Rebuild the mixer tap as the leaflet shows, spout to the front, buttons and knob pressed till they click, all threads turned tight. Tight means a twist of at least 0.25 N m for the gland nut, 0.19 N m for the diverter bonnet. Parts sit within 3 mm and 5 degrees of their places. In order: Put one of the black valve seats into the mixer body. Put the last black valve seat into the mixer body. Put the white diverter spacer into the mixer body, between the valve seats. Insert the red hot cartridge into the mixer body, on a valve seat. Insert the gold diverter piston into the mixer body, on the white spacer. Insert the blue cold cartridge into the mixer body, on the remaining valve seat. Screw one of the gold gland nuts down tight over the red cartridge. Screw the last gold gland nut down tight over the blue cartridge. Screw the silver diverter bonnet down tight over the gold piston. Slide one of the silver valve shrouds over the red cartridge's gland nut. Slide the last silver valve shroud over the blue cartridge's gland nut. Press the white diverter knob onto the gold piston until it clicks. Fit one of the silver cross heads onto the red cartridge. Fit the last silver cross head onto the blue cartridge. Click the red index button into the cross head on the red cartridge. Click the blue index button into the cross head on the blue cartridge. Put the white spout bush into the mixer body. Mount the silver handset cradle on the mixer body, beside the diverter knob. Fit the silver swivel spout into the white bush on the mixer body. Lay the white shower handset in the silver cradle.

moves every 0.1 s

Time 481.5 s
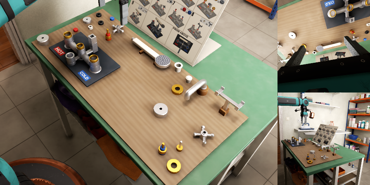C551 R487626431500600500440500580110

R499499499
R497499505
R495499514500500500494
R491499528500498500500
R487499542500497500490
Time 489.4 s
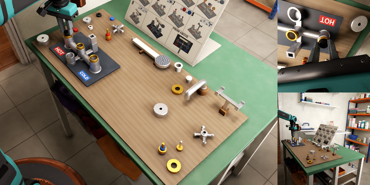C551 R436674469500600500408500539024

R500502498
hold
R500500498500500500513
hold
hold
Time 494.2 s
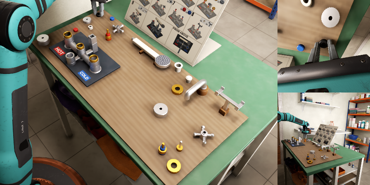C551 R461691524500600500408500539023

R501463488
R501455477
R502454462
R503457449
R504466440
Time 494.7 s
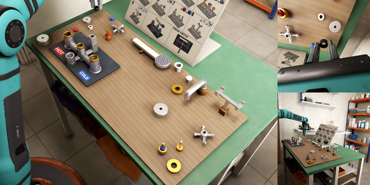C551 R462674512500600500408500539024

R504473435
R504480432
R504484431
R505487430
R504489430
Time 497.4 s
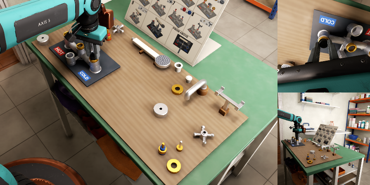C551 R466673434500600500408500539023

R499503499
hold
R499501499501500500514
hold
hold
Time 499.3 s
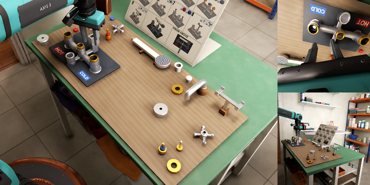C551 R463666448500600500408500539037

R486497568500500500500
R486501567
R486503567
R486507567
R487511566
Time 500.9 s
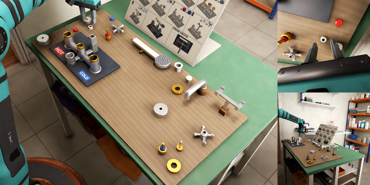C551 R454684500500600500408500539037

R500504498
R500510498
R500517498
R500519499
R500516499
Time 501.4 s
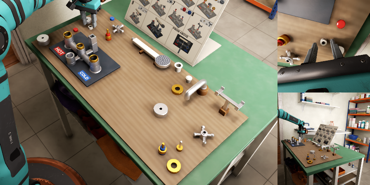C551 R454689500500600500408500539037

R500511499
hold
R500502499
R500500499
R500499499500500500472
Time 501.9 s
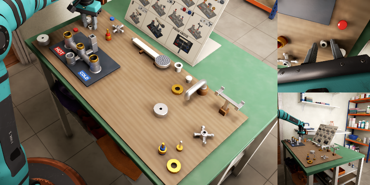C551 R454691500500600500408500539033

hold
hold
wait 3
R500488498
R500476496
R499460488
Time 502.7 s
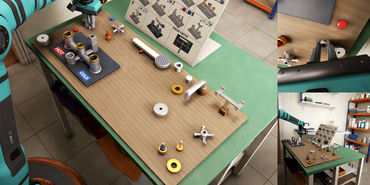C551 R454689500500600500408500539018

R498450477
R498449461
R497456447
R497467436
R497476430
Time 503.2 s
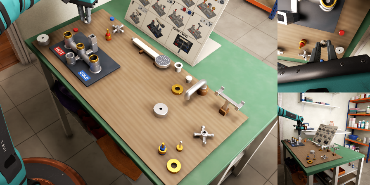C551 R453671485500600501408500539018

R496484427
R496490428
R497496434
R497501444
R498507460
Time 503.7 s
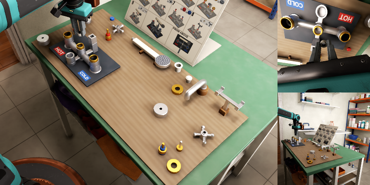C551 R451668458500600501408500539018

R499510476
R499509488
hold
hold
hold
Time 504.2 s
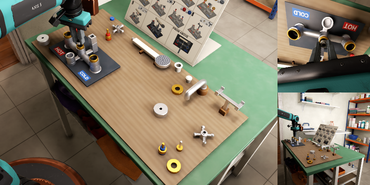C551 R451671452500600500408500539018

hold
R500499499
R500501499
R500503499
R500505500
R500505499
R500505499
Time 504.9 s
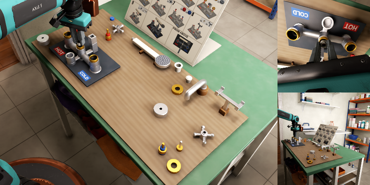C551 R451673452500600500408500539018

R500505499
R500504499
R500503499
hold
R499501499500500500514
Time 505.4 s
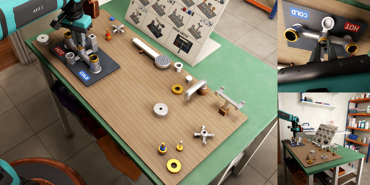C551 R451675452500600500408500539018

hold
hold
hold
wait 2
R501488500
R504478503
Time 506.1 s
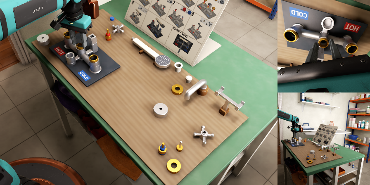C551 R451674452500600500408500539032

R513470514
R523470527
R533478542
R540486551
R544496554
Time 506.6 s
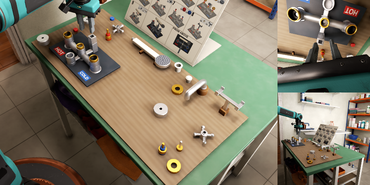C551 R460664463500600500408500539032

R544504554
R537515545
R528523534
R516525519
R508522508
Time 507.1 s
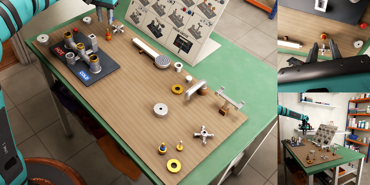C551 R475670481500600500408500539032

R502514502
hold
hold
hold
hold
R500508499
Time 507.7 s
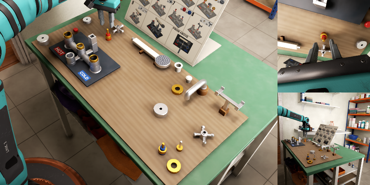C551 R475674482500600500408500539032

R500517499
R500527499
R500529499
R499525498
R500518499
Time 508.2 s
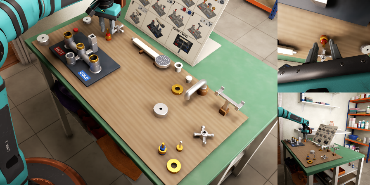C551 R475684482500600500408500539032

R499510499
R500504499
hold
hold
R500498499500500500475
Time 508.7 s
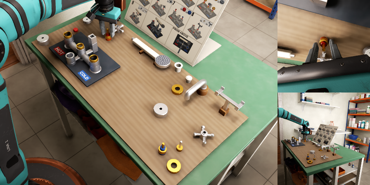C551 R475687482500600500408500539032

hold
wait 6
R500498498
hold
hold
R500489499
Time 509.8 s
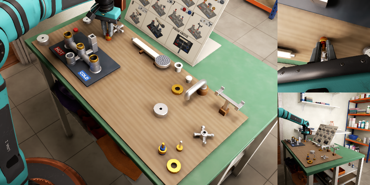C551 R475687482500600500408500539016

R499479498
R493463497
R485453494
R472450489
R460454485
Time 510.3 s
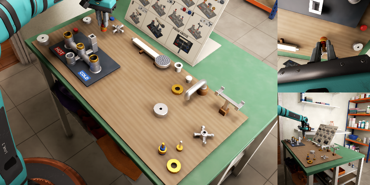C551 R470672480500600500408500539016

R450465481
R443474479
R440483477
R440489478
R446495480
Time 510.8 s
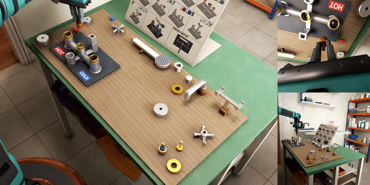C551 R447663472501600500408501539016

R455501483
R469507488
R482510492
R492508496
hold
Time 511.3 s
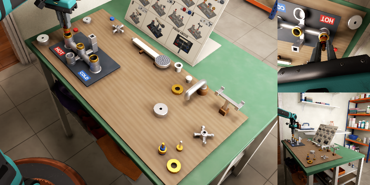C551 R436666469500600500408500539016

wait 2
R500499499
R500501499
R500503499
R500505499
R500506498
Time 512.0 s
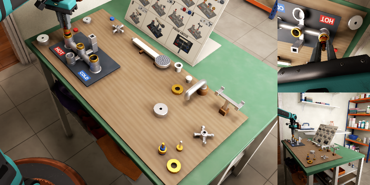C551 R436667469500600500408500539016

R500506499
R500506499
R500505499
R500505499
R500506498
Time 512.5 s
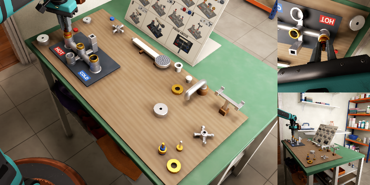C551 R436670469500600500408500539016

R500506498
R500506498
R500506499
R500505499
R500504499
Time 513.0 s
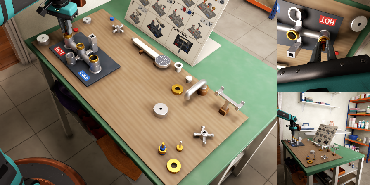C551 R436673469500600500408500539016

hold
R500500499501500500512
hold
hold
hold
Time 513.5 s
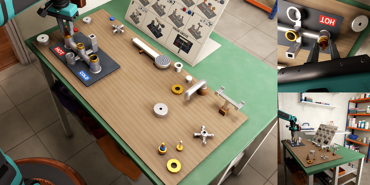C551 R436674469500600500408500539028

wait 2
R499488498
R500478498
R502467495
R507465490
R518470478
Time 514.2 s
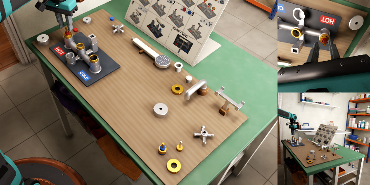C551 R437666468500600500408500539028

R529478466
R539488455
R545494448
R547497445
R548498444
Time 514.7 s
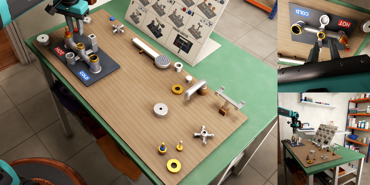C551 R452661451499600501408499539028

R548499444
R548499444
R548499444
R548499444
R548499444
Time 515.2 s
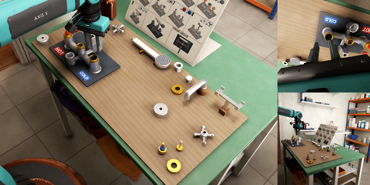C551 R471661429499600501408499539028

R548499444
R548499444
R548499444
R548500444
R548500444
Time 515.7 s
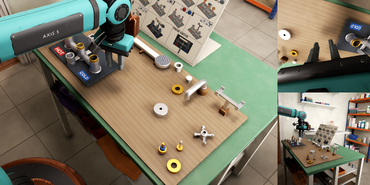C551 R490661406499600501408499539028

R548500444
R549499445
R549499445
R549500445
R548500444
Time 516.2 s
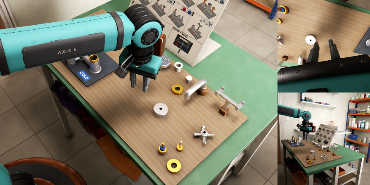C551 R509661384499600501408499539028

R548500444
R548502444
R548505445
R547511446
R544517449
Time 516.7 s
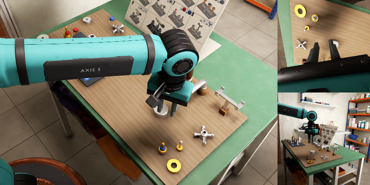C551 R528662361499600502408499539028

R536525458
R526530470
R515530483
R506525492
R501515498
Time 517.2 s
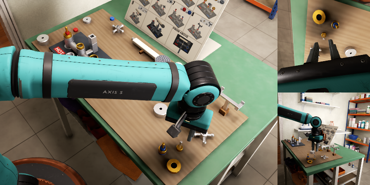C551 R539673349499600501408499539028

R499507500
hold
hold
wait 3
R499499501
R498499502
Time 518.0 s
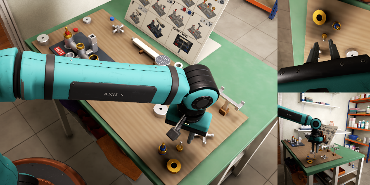C551 R539675349500600501408500539028

hold
R498499501
hold
hold
R499507500
R498515500
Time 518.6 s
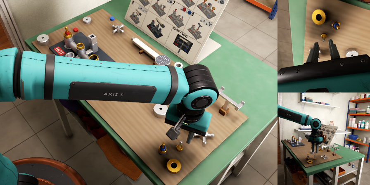C551 R539676350500600501408500539028

R498523500
R498525500
R499522500
R499516500
R499508500
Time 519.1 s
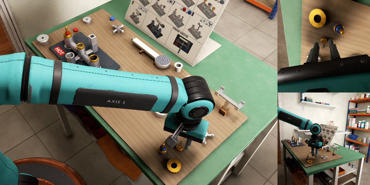C551 R539686350500600501408499539028

R499503500
hold
hold
R499499500499500500472
hold
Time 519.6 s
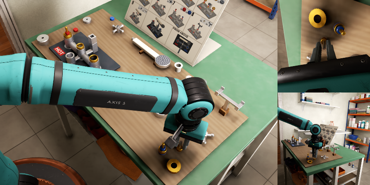C551 R539686350500600500408500539007

hold
hold
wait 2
R498488501
R496476503
R490461510
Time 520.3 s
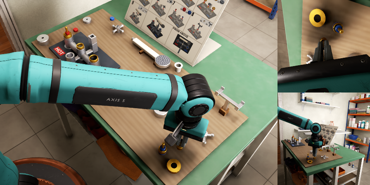C551 R538683350500600500408500539005

R481454520
R470455532
R462461542
R456470549
R453477552
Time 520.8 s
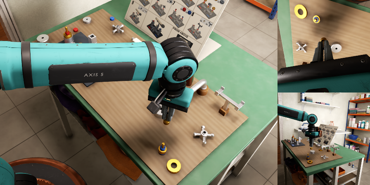C551 R526667365500600499408501539005

R451484554
R450488554
R449491555
R450493555
R450496556
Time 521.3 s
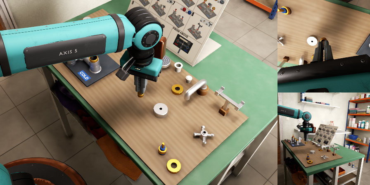C551 R506662387500600499408501539005

R450498556
R449499556
R449499555
R449499555
R450499555
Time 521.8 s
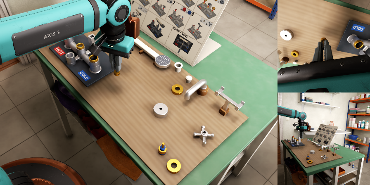C551 R487662410500600499408501539005

R450500556
R450500556
R450500556
R450500555
R450500555
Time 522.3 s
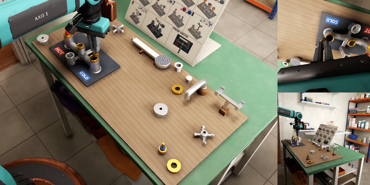C551 R467662433500600499408501539005

R451500554
R456501549
R462503541
R473508529
R483511517
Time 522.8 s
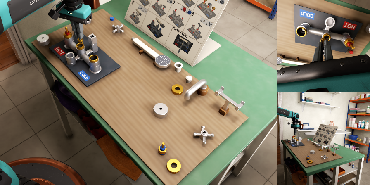C551 R452664450500600499408501539005

R492510508501500500500
hold
hold
R500499499
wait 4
R501499498
hold
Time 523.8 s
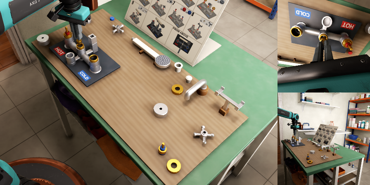C551 R451666452500600500408500539005

hold
R500498498
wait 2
R500500499
R500502499
R500504499
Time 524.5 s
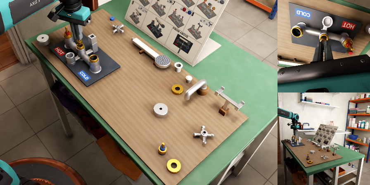C551 R451666452500600500408500539005

R500505498
R500506498
R500506499
R499506499
R499506499
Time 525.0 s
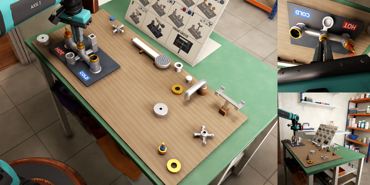C551 R451669452500600500408500539005

R499506499
R500506499
R500505499
R500505499
R500505499
